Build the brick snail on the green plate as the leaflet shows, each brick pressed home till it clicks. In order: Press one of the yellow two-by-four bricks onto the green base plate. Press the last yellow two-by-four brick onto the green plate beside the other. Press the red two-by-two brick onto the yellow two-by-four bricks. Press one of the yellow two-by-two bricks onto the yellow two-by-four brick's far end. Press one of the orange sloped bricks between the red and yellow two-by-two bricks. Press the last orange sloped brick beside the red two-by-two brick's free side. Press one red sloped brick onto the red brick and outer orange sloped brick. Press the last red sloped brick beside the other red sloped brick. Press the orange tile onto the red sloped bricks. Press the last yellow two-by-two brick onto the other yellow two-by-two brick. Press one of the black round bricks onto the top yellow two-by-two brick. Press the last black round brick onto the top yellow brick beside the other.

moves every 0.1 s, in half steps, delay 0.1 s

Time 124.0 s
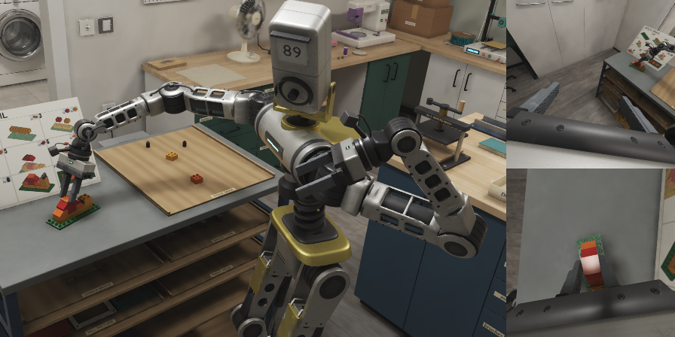C528 R374731610476591466417500556031e448663661 L531636489414552500508513599110e622664494

R508538505
R506526504504498496500
R504514502502500496500
R502504502502500498513
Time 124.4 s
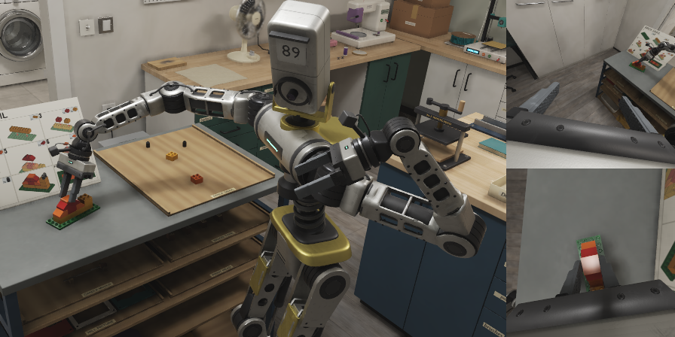C528 R374731610476591466417500556031e449663661 L530636489415552500508513599110e622664494

R502502500
hold
hold
R500496500
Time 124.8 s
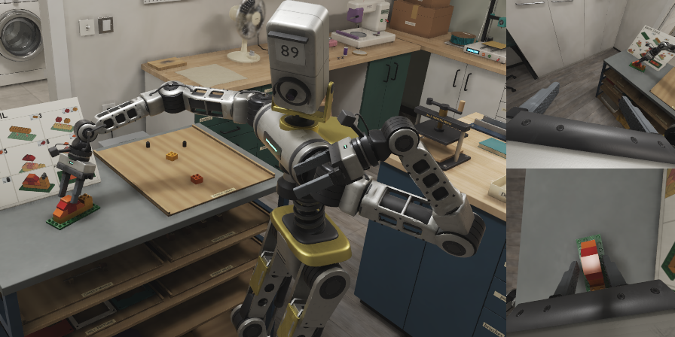C528 R374731610477591467417500556044e449663662 L530636490415552500508513599110e622664494

R502484506498502500500
R507472517498508500500
R525470544500520500500
R543476571502530500500
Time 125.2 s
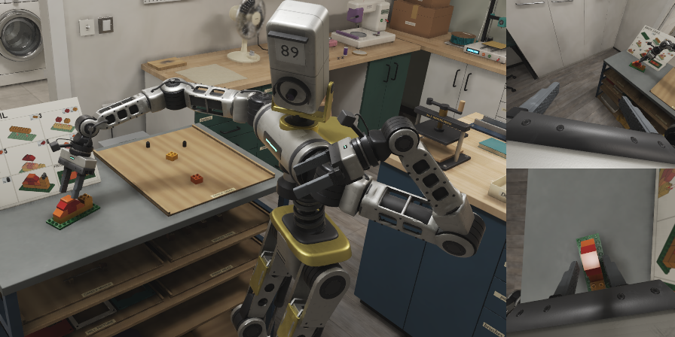C528 R376727613475591467420500560044e450661664 L530636490415552501508513599110e622664494

R554488588500536500500
R557500593500538500503
R559506595500540500500
R559506595500540498500
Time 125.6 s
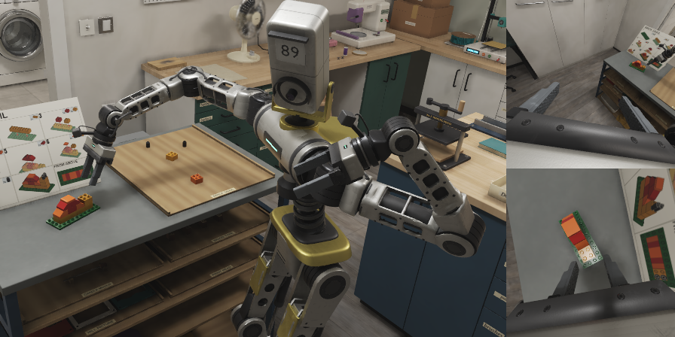C528 R387725632467591475439499579047e461656683 L530636490415552501508513599110e622664494

R559506597498538498500
R559506597498538500500
R559506595500538500500
R559506595500538498503
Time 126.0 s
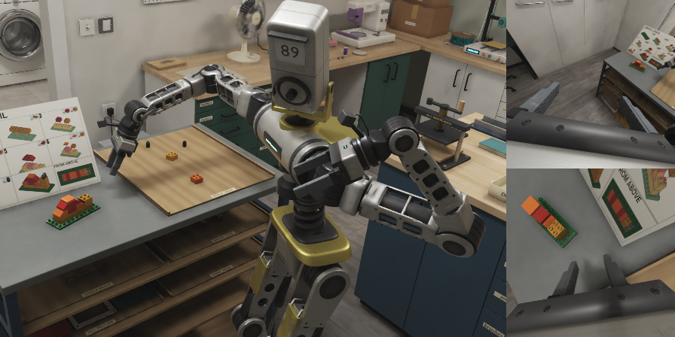C528 R400726653461591485464500593047e478658698 L530636490415552501508513599110e622664494

R559506595500538498500
R559506597500538498500
R559506597500538500500e588520525
R559506597502538500500e585524518
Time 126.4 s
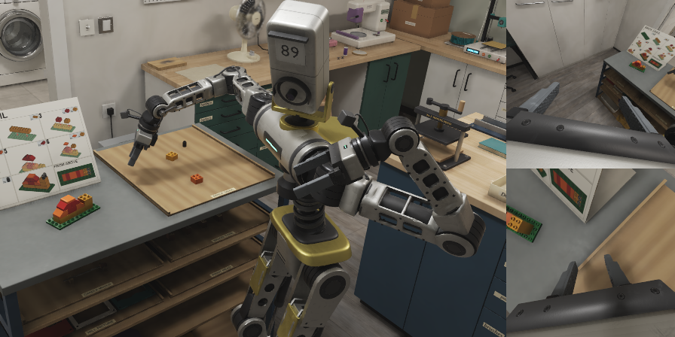C528 R413727673459591496492500600050e496661706 L530636490415552501508513599110e622664494

R561506595500538500500
R561504595500540500503
R561504597500540498500
R559506595500538498500e570510499
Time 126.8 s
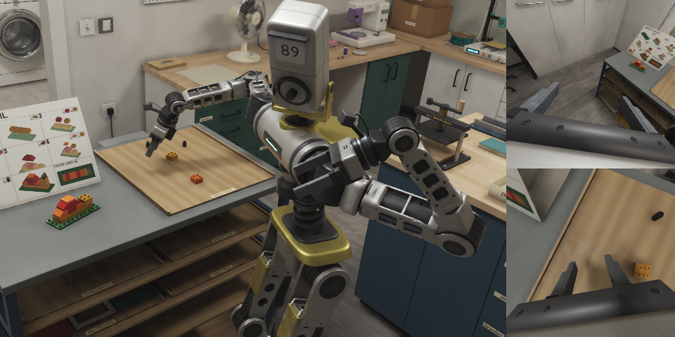C528 R426728694459591509522500598053e515665709 L530636490415552500508513599110e622664494

R559510593500536500500e565514495
R556514586502536500500e553508494
R540520561502528500500e533506494
R522524534500518500500
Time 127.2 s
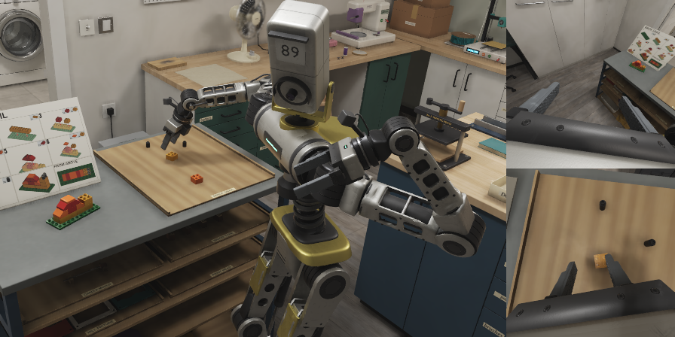C528 R439731713463591519547500588053e529668709 L530636490415552501508513599110e622664494

R509516515
R502506504
hold
hold
hold
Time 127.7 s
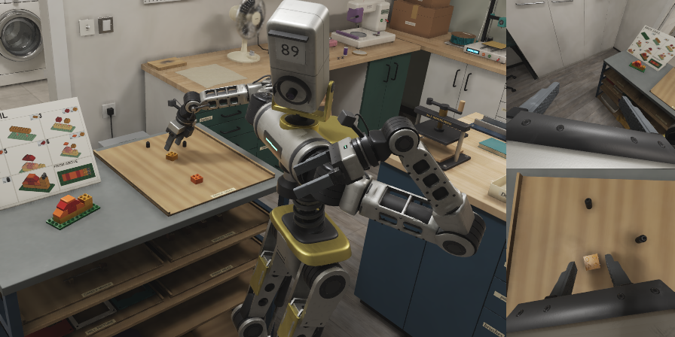C528 R440733716464591521551500586053e531668708 L530636490415552500508513599110e622664494

R500510500
R500522500
R498536500
R498546498
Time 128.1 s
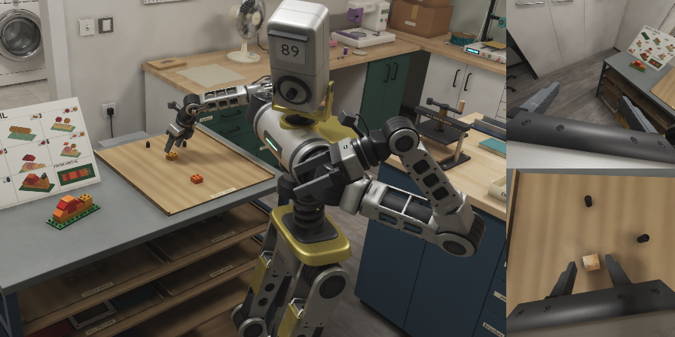C528 R440736716464591521551500586053e530668708 L530636490415552500508513599110e622664494

R500540500
R500526500
R500512500
hold
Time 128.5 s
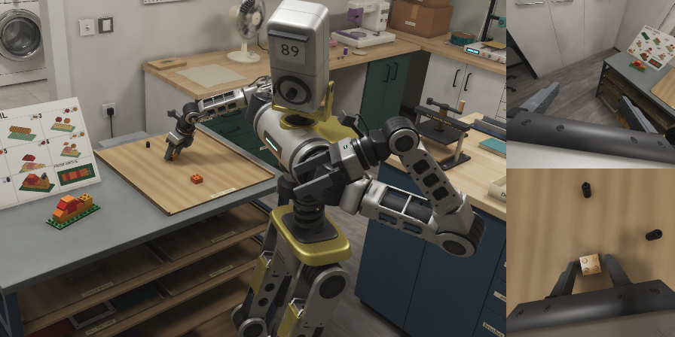C528 R440744716464591521551500586053e527669709 L530636490415552500508513599110e622664494

hold
R502500500500500498460
R502500500500500498460
R500500500500500500460
hold
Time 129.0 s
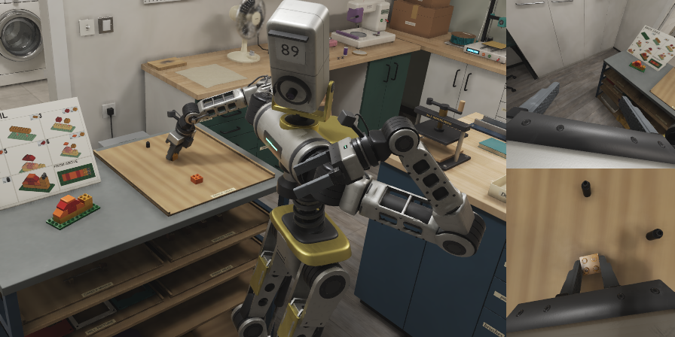C528 R440744716465591521551500586031e527668709 L530636490415552500508513599110e622664494

hold
hold
R500484500e506506498
R498466498500498500500
R493446489500488500500
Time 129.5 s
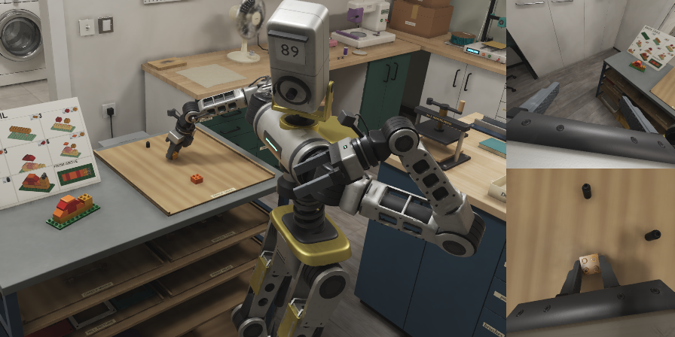C528 R440742716465591521551500586031e528669708 L530636490415552500508513599110e622664494

R486436477500476500500
R469446454500468500500
R457466433500464500500e466498503
R448482420500464500500e452500504
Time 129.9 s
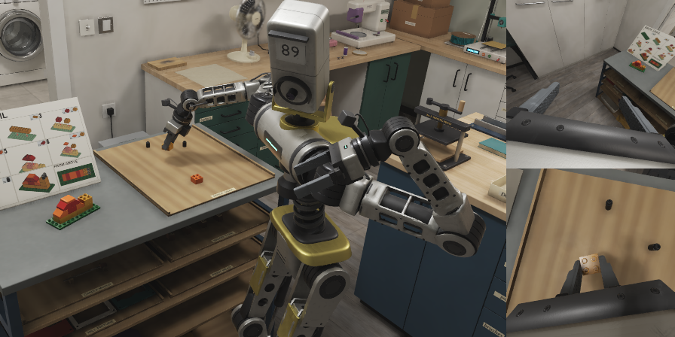C528 R436730708461591514534500594031e528666709 L530636490415552500508513599110e622664494

R446490418500464500500e444494504
R448494418500462500500e438492501
R448494416500462500500e438488499
R448496418500464500500e432490495
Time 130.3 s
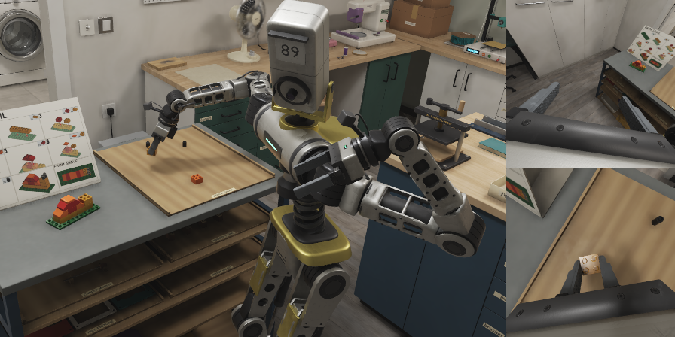C528 R424728691459591503507500600031e516666709 L530636490415552500508513599110e622664494

R448494418500464500500
R448494418500464500500
R450494418498464500500
R450494418498464500500
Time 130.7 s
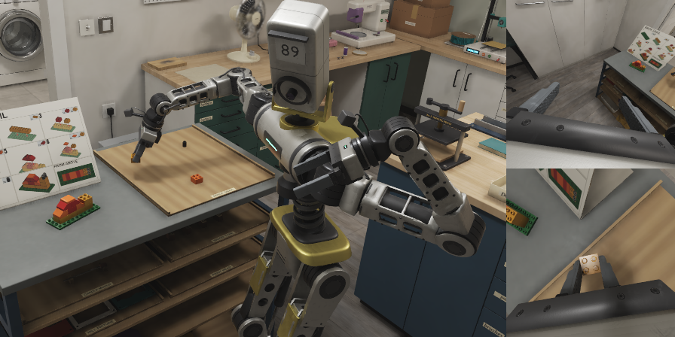C528 R413727673460591492480500598031e501663708 L530636490415552500508513599110e622664494

R450494418500464502500
R450494418500462502500
R450494418500462500500
R450494418500464500500
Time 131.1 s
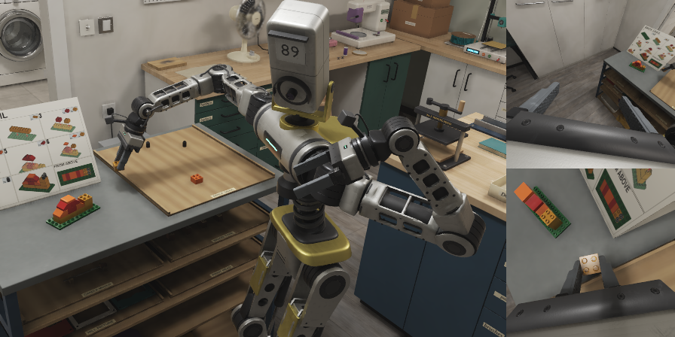C528 R402726655464591481453500589031e485659702 L530636490415552500508513599110e622664494

R452494418500464500500
R452494418500464500500e434484445
R452494420500464502500
R452498422500464502500
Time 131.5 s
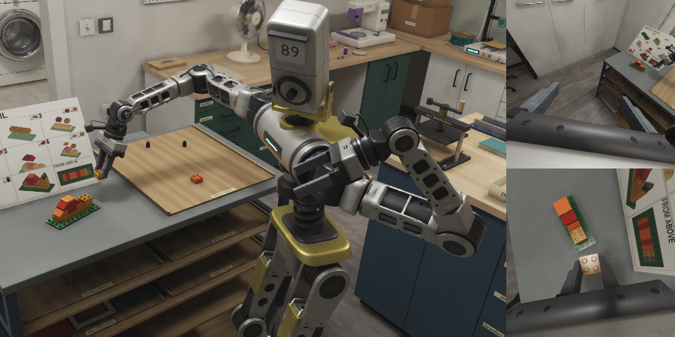C528 R391724637470591472431500573031e469656691 L530636490415552500508513599110e622664494

R457508429500468500500
R472518452500478500500
R486522475500488500500
R495514492
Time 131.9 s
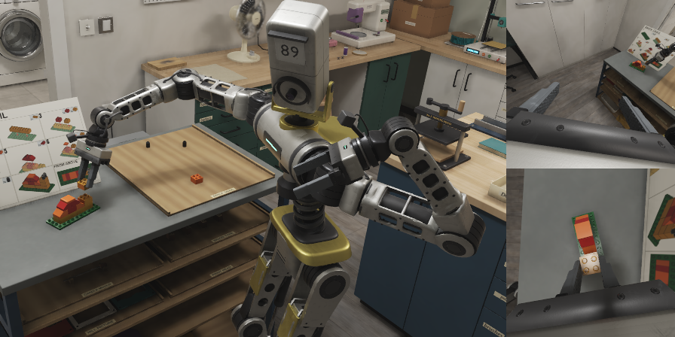C528 R384727625477592467418500557031e457657678 L530636489415552500508513599110e622664494

R498506500500498502500
hold
R500500500500500500500
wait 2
R502510500
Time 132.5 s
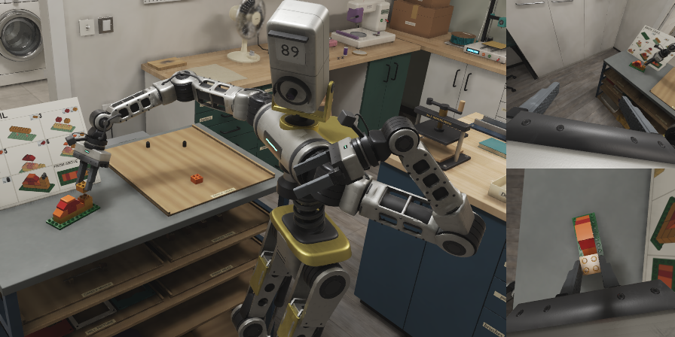C528 R383728624477591466417500556031e456658676 L530636490415552500508513599110e622664494

R504518500
R502524500
R502522500
R500514500
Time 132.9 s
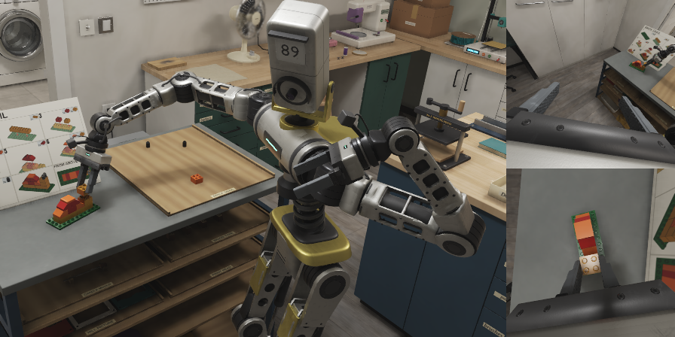C528 R383731624477591466417500556031e456659676 L530636490415552500508513599110e622664494

hold
hold
hold
R500504502
R500512502500498498500
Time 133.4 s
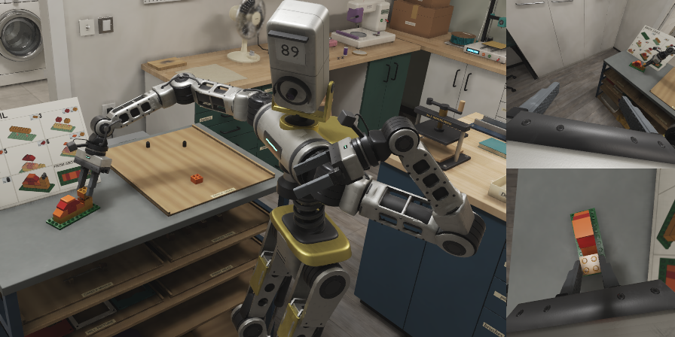C528 R383733624477591466417500556031e456660676 L530636490415552500508513599110e622664494

R504522502
R506528502502500496500
R508536505
R510538505
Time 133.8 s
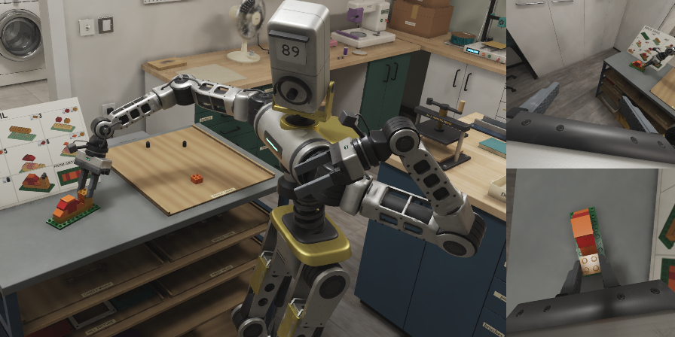C528 R383735624477591466417500556031e456661675 L530636490415552501508513599110e622664494

R510538505504498494500
hold
hold
R506520502502500496500
R502506500500500498513
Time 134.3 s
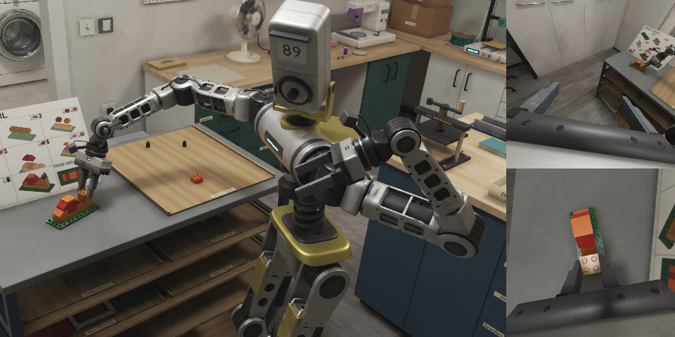C528 R383735624477591466417500556031e455661675 L531636489414552500508513599110e622664494

R500502500
hold
R500496498
R500494500
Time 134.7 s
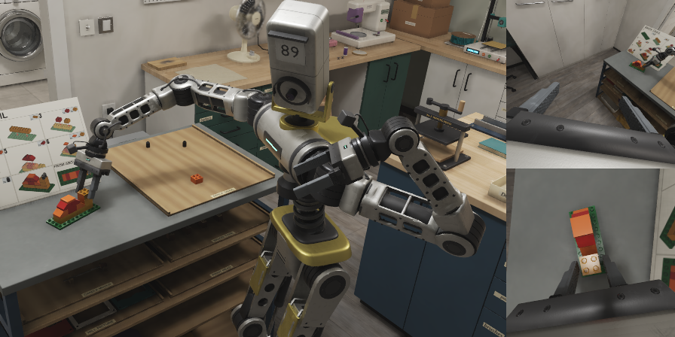C528 R384735624478591466417500556044e456661675 L530636490415552500508513599110e622664494

R500482500
R502466506500502500500
R514454527500516502500
R528454556500534500500
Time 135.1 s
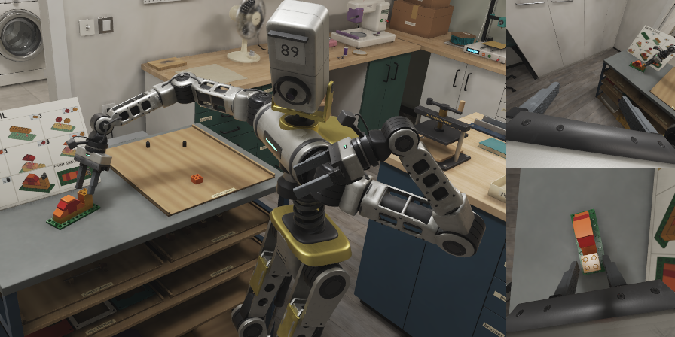C528 R384730625477591467418500557044e456660677 L530636490415552501508513599110e622664494

R540470581498546500500
R547490596498552500500
R551502602500556500500
R553504602500556500497
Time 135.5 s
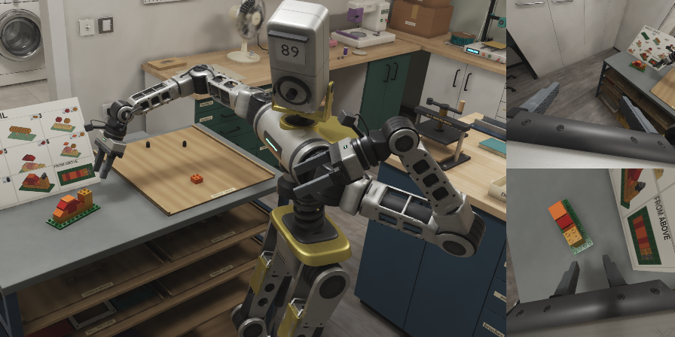C528 R393725643466591476443500582044e469657691 L530636490415552501508513599110e622664494

R553506602500556500500
R552506604500556500500
R552504604500556500500
R554504604500556500500e580520528
